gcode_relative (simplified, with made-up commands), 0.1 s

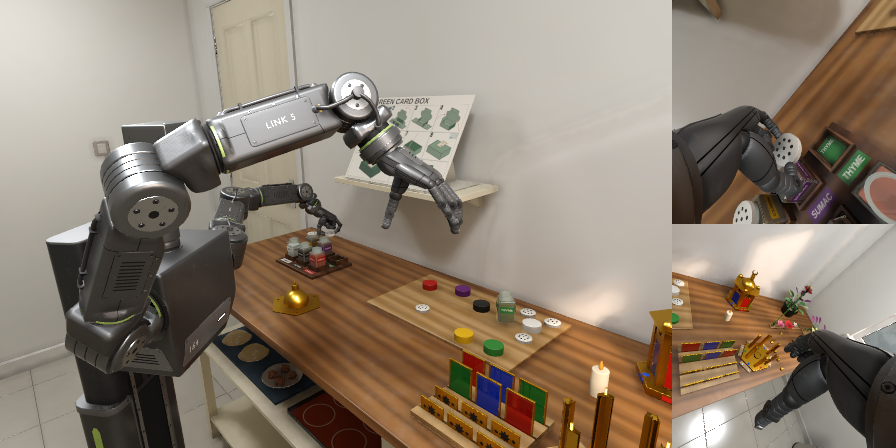R 567 -107 1299, 0 0 -100, 100 0 0, 81, tips 13 -10 103, 18 89 104, 3 90 105, -11 90 102, -24 88 86. L 188 802 971, 1 -1 -100, -79 -61 0, 22, tips 13 -15 90, 14 -63 91, 6 -37 56, -8 -35 50, -18 -34 45. Base. Camera 597 -741 1491, -23 93 -29, 97 22 -5

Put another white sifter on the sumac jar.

T2 G91 G1 X-3.9 Y4.6 Z-3.0 A0.0 B0.0 C0.0 S7.7
